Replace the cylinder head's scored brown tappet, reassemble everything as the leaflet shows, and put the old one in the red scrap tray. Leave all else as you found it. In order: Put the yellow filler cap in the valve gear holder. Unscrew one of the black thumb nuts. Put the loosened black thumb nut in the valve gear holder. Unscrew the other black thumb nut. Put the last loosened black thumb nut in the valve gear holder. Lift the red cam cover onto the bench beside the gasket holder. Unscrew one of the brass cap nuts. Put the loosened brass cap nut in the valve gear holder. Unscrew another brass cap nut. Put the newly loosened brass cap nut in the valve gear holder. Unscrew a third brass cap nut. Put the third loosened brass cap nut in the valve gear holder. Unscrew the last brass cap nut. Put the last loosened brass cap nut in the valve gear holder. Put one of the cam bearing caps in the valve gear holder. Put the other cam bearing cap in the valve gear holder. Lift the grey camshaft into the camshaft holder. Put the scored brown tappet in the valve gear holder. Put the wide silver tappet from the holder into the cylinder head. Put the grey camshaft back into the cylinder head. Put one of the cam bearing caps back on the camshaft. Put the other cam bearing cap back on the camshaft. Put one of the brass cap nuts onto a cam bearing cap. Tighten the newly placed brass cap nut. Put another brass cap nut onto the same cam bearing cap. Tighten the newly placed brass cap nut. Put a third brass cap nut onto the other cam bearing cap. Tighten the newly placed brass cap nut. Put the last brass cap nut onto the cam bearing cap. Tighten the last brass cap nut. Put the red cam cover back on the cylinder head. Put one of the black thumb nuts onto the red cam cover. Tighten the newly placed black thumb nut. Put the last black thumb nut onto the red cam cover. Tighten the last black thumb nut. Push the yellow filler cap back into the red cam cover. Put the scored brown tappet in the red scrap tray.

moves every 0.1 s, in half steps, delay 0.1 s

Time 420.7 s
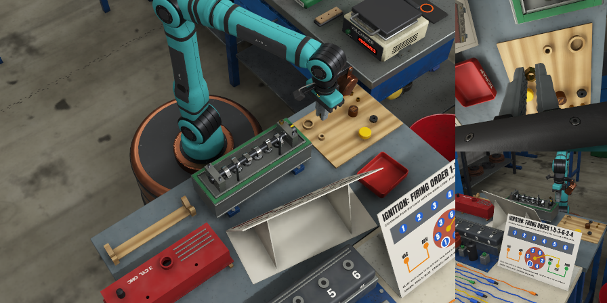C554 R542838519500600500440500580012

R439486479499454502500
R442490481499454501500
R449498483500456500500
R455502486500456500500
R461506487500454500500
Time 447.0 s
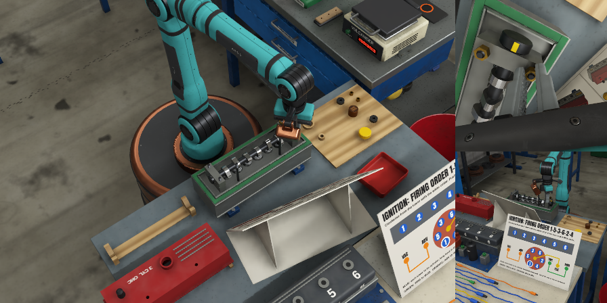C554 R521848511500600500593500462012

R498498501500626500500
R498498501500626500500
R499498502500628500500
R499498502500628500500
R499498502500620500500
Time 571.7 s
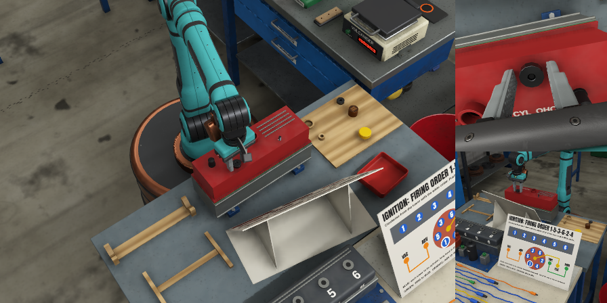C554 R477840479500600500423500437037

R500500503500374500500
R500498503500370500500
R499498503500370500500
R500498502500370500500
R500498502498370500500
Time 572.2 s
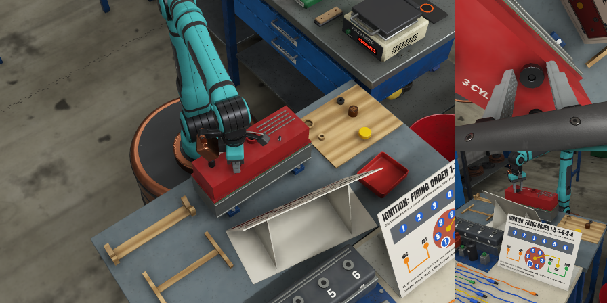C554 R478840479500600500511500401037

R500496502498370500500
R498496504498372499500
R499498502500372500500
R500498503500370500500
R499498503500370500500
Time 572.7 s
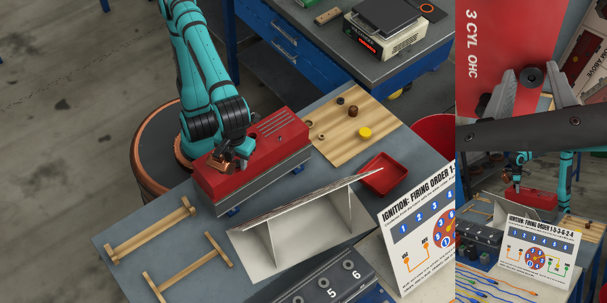C554 R478840479500600500590500457037

R499498503500370500500
R498498502500372500500
R500498502500370500500
R499496502500370500500
R499496502498370499500
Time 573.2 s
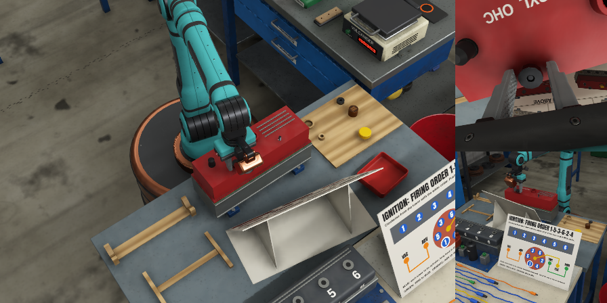C554 R478840479500600500583500556037

R499498502498372499500
R500498503500372500500
R501498502500370500500
R501498502502370499500
R500498502500370500500
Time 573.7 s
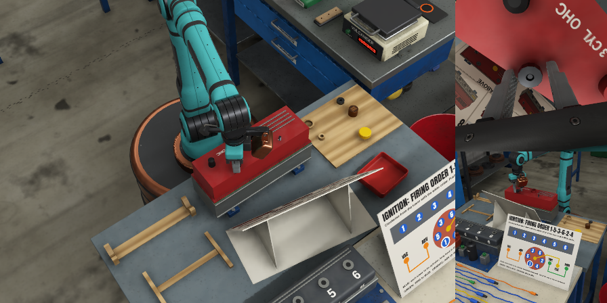C554 R478840479500600499495501600037

R500498502500370500500
R499498502500370500500
R499498502500370500500
R499498501500372500500
R499496503498372501500
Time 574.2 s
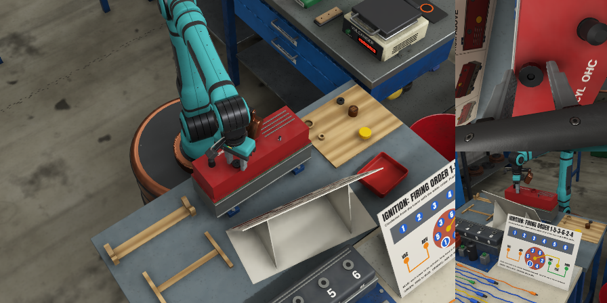C554 R478840479501600500408501538037

R499496503501400502500
R500498502500442502500
hold
R500498502500496500463
hold
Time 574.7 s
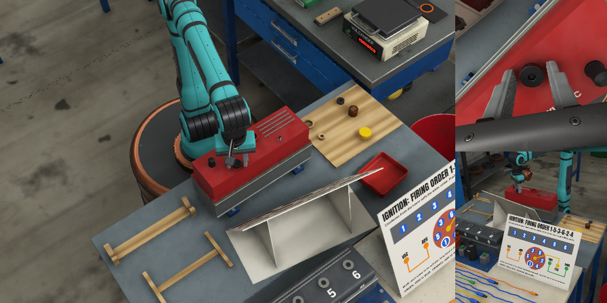C554 R478840479500600500400500493037

hold
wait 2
R500498502500530500500
R500498502500574500500
R500498502500610500500
R500498502500626500500
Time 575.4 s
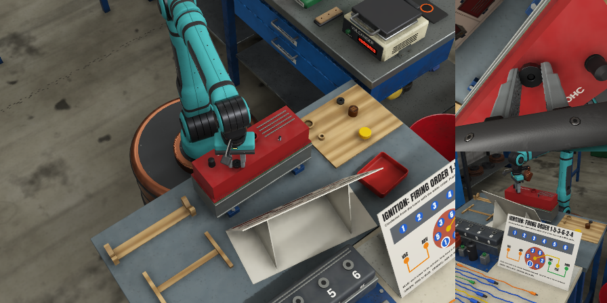C554 R477840479500600500401500512025

R501498502500628500500
R499498503500630500500
R500498503500630500500
R500498503500630500500
R500498504500630500500
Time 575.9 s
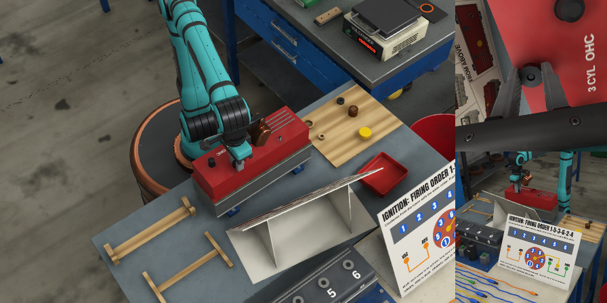C554 R478840479500600500457500590025

R499498504500630500500
R500498504500630500500
R499498504500628500500
R500498504500628500500
R501498504500630500500
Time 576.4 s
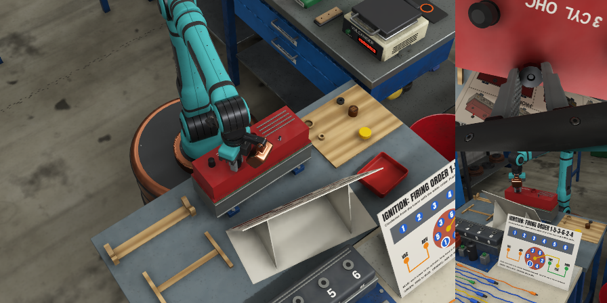C554 R478840479500600500563500577025

R499498504500630500500
R499498504500630500500
R500498504500630500500
R499498504500630500500
R500498504500630500500
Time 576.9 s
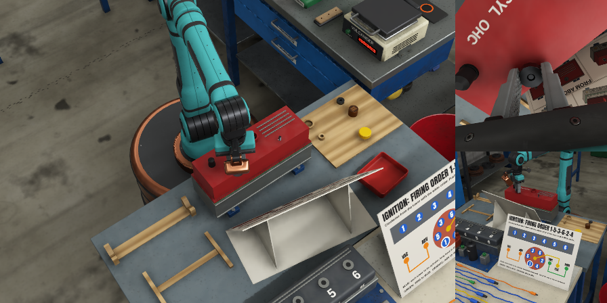C554 R477840479500600500600500496025

R501498504500630500500
R500498504500630500500
R501498504500630500500
R502498504501630498500
R500498504501628498500
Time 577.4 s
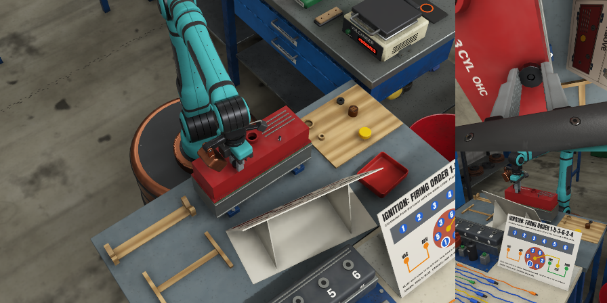C554 R477840479500600500548500412025

R501498504500628500500
R502498504500630500500
R500498504500630498500
R501498504499630498500
R502498503500600500500
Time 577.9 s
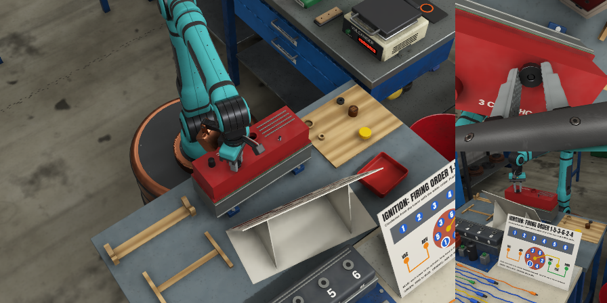C554 R477840479500600500441500419025

R501498504500556500500
hold
hold
R501498503
R501498503500500500500
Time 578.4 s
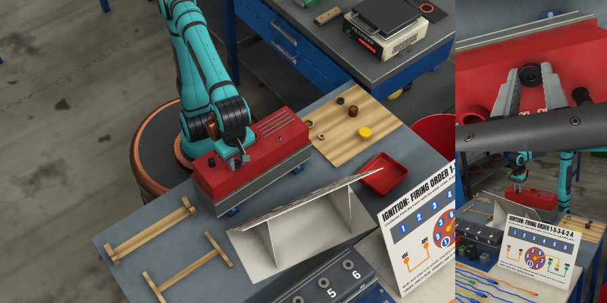C554 R477840479500600500417500445025

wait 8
R501498503500500500514
R501498503500500500512
hold
hold
R499498502500488500500
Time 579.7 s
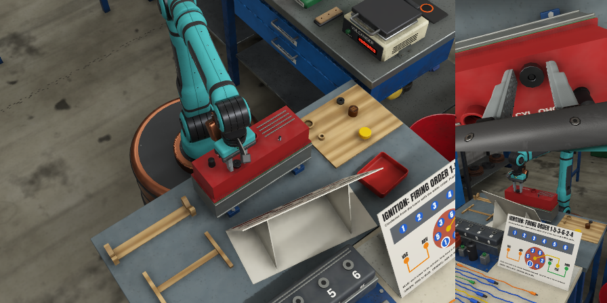C554 R478840479500600500417500445037

R499498502500450500500
R501496503500410500500
R500496503500384500500
R500498503500376500500
R499498503500372500500
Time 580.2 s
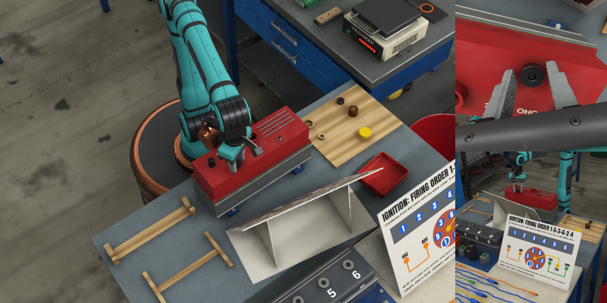C554 R478840479500600500458500409037

R499498503500370500500
R500498502500370500500
R500498502500370500500
R499498502498370499500
R499498502498370499500
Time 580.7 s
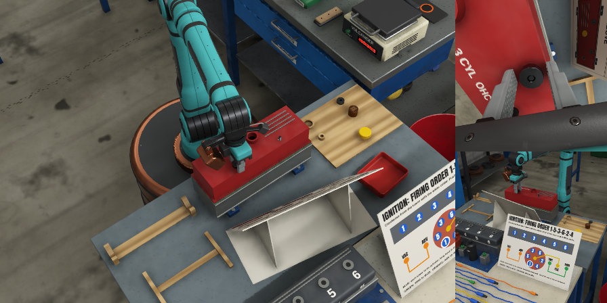C554 R478840479500600500556501417037

R499498504498372499500
R500498503500372500500
R499498503500370500500
R499496502500370500500
R500498502500370500500
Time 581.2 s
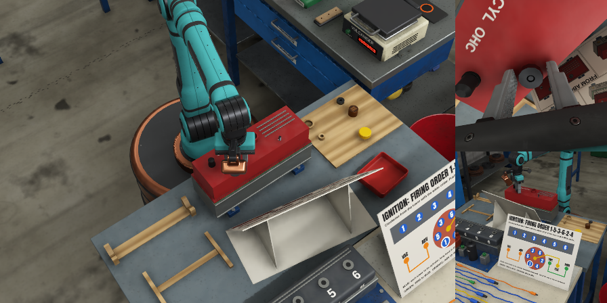C554 R478840479500600500599500516037

R500498502500370500500
R499498502500370500500
R499498502500372500500
R499498501500372500500
R499498503500370500500
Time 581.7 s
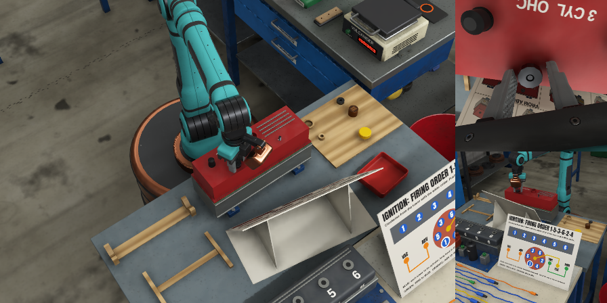C554 R478840479500600500538500593037

R499498503500370500500
R500496502500370500500
R500498502500370500500
R500498502500370500500
R499498502500370500500
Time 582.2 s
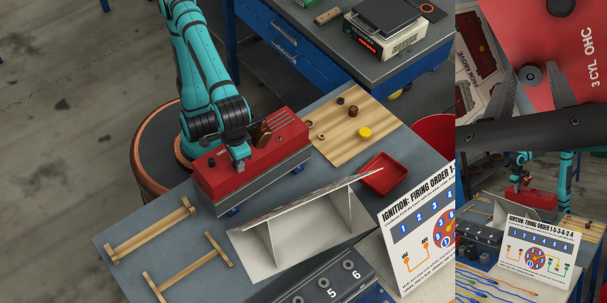C554 R478840479500600499448501586037

R499496502502372501500
R498498501501372502500
R499498503500378500500
R501498502500416500500
R500498502500460500500
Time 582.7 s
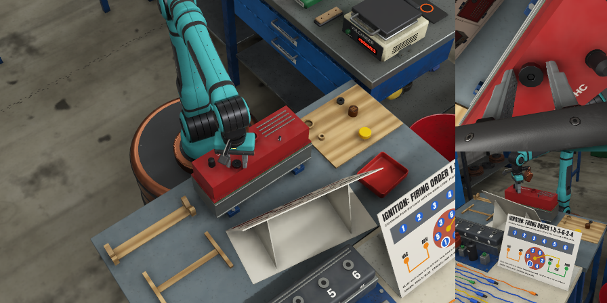C554 R477840479500600500400500503037

R500498502
R500498502500498500463
hold
hold
hold
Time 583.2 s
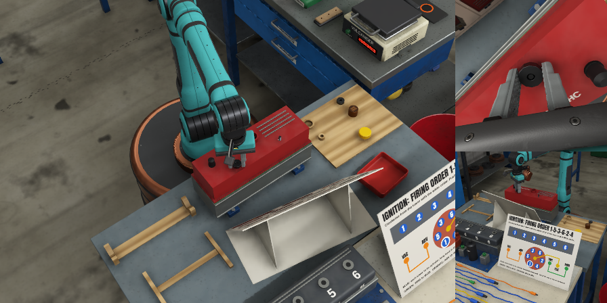C554 R477840479500600500400500493027

R500498502500508500500
R500498502500546500500
R500498502500590500500
R500498502500620500500
R500498502500628500500
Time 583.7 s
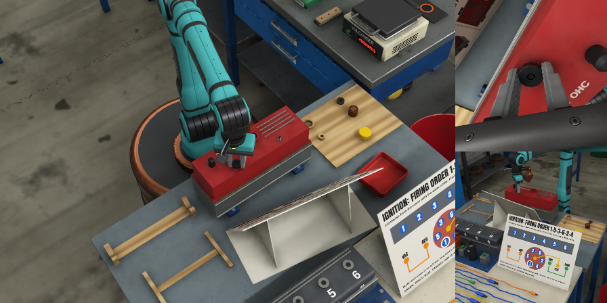C554 R477840479500600500404500528026

R499498503500628500500
R499498503500630500500
R500498503500630500500
R501498503500630500500
R499498504500630500500
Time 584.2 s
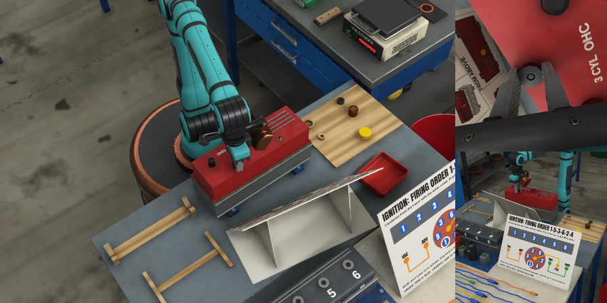C554 R478840479500600500474500597026

R499498504500630500500
R498498504500630500500
R499498504500628500500
R500498504500630500500
R499498506500630500500
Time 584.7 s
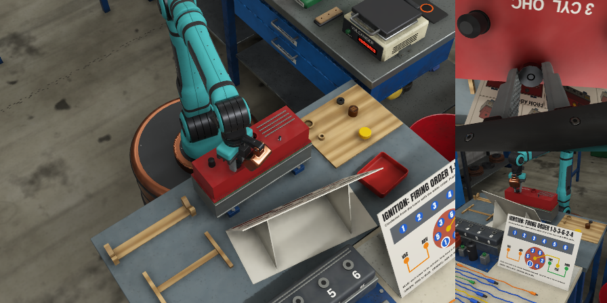C554 R478840479500600500577500564026

R499498504500630500500
R500498504501630498500
R501498504501630498500
R500498506500628500500
R501498506500628500500
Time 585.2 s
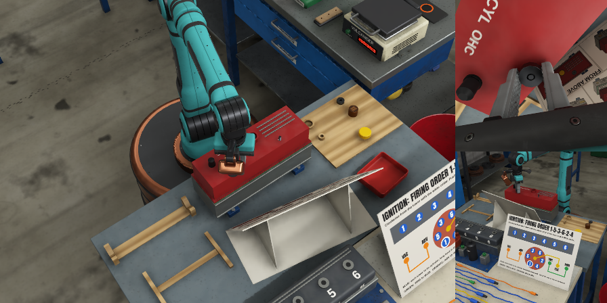C554 R477840479500600500595500468026

R501498504500630500500
R500498504500630500500
R501498504501630499500
R502498504501630498500
R502498505501630498500
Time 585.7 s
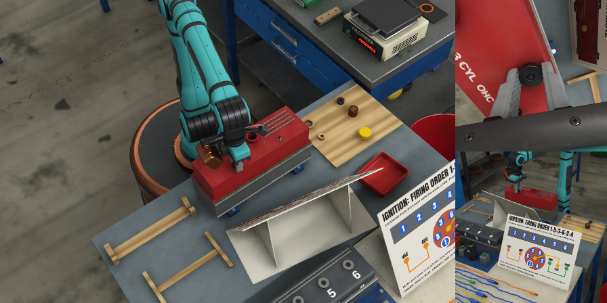C554 R477840479500600500521500402026

R501498504500630500500
R502498504500630500500
R501498504500630500500
R502498504500622500500
R502498503500584500500
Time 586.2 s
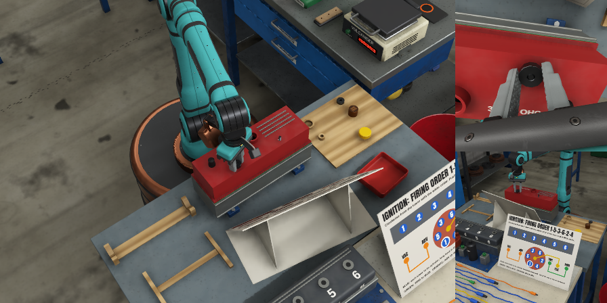C554 R477840479500600500428500431026

hold
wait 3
R501498503500500500500
hold
hold
hold
